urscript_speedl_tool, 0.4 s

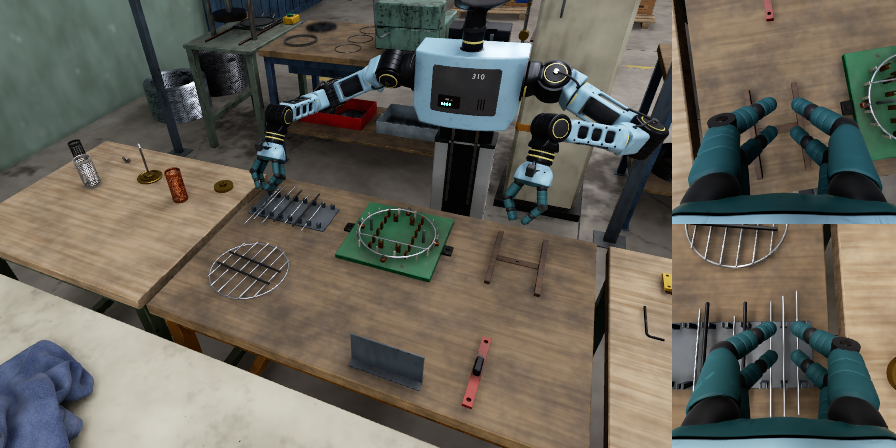R -264 783 1215, -25 81 -53, -91 0 42, 14, tips 19 -15 131, 19 15 131, -19 16 131, -19 -15 131. L 411 706 902, -30 85 -43, -82 0 57, 14, tips 19 15 131, 19 -15 131, -19 -15 131, -19 15 131. Base. Camera 871, -3 61 79, 100 6 0

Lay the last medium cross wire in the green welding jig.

speedl(in_tool([-0.024, -0.002, 0.043, 0.00, 0.00, 0.00]), a=5) # right
rq_move(222) # right
set_thumb([0.000, 0.000, 0.000]) # right
set_index([0.000, 0.000, 0.000]) # right
set_middle([0.000, 0.000, 0.000]) # right
set_ring([0.000, 0.000, 0.000]) # right
speedl(in_tool([0.000, 0.000, 0.000, 0.00, 0.00, 0.00]), a=5) # left
rq_move(223) # left
set_thumb([0.000, 0.000, 0.000]) # left
set_index([0.000, 0.000, 0.000]) # left
set_middle([0.000, 0.000, 0.000]) # left
set_ring([0.000, 0.000, 0.000]) # left
set_base([0.000, 0.000, 0.000])
